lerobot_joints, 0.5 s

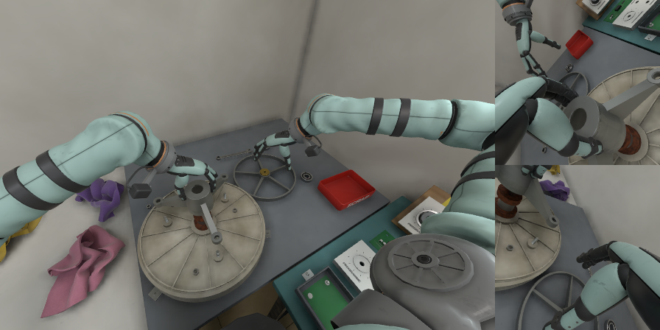R joints 52 102 -50 121 112 -49 13, 432 -324 191, 0 0 -100, 82 57 0, 81, tips 13 -11 103, 20 89 104, 5 90 105. L joints 80 26 -55 94 109 -82 13, 422 -100 197, 0 0 -100, 0 100 0, 52, tips 12 -7 105, 20 -72 106, 5 -72 105. Torso joints 276. Base. Head -30 38. Camera 117 -45 560, 62 -39 -68, -49 -87 4
{"right_j1.pos": 51.8, "right_j2.pos": 102.3, "right_j3.pos": -49.8, "right_j4.pos": 121.3, "right_j5.pos": 112.0, "right_j6.pos": -48.9, "right_j7.pos": 13.1, "right_grip.pos": 100, "right_thumb_x.pos": 12.7, "right_thumb_y.pos": -11.0, "right_thumb_z.pos": 103.0, "right_index_x.pos": 19.7, "right_index_y.pos": 88.8, "right_index_z.pos": 104.4, "right_middle_x.pos": 5.2, "right_middle_y.pos": 89.6, "right_middle_z.pos": 105.0, "left_j1.pos": 80.0, "left_j2.pos": 25.8, "left_j3.pos": -54.9, "left_j4.pos": 94.5, "left_j5.pos": 108.7, "left_j6.pos": -82.1, "left_j7.pos": 13.0, "left_grip.pos": 65, "left_thumb_x.pos": 12.5, "left_thumb_y.pos": -6.9, "left_thumb_z.pos": 104.8, "left_index_x.pos": 20.0, "left_index_y.pos": -71.7, "left_index_z.pos": 105.6, "left_middle_x.pos": 5.2, "left_middle_y.pos": -71.5, "left_middle_z.pos": 105.0, "t1.pos": 276.1, "forward.pos": 0.0, "left.pos": 0.0, "turn_left.pos": 0.0, "pan.pos": -29.6, "tilt.pos": 38.2}

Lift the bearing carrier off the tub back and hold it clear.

{"right_j1.pos": 51.8, "right_j2.pos": 102.3, "right_j3.pos": -49.8, "right_j4.pos": 121.3, "right_j5.pos": 112.0, "right_j6.pos": -48.9, "right_j7.pos": 13.2, "right_grip.pos": 100, "right_thumb_x.pos": 12.3, "right_thumb_y.pos": -10.7, "right_thumb_z.pos": 102.7, "right_index_x.pos": 19.7, "right_index_y.pos": 88.8, "right_index_z.pos": 104.5, "right_middle_x.pos": 5.3, "right_middle_y.pos": 89.4, "right_middle_z.pos": 104.9, "left_j1.pos": 85.2, "left_j2.pos": 26.9, "left_j3.pos": -53.3, "left_j4.pos": 93.4, "left_j5.pos": 114.4, "left_j6.pos": -84.8, "left_j7.pos": 15.1, "left_grip.pos": 46, "left_thumb_x.pos": 15.8, "left_thumb_y.pos": -45.7, "left_thumb_z.pos": 94.6, "left_index_x.pos": 18.0, "left_index_y.pos": -51.0, "left_index_z.pos": 102.6, "left_middle_x.pos": 5.0, "left_middle_y.pos": -51.9, "left_middle_z.pos": 100.0, "t1.pos": 276.1, "forward.pos": 0.0, "left.pos": 0.1, "turn_left.pos": 0.0, "pan.pos": -29.7, "tilt.pos": 38.1}
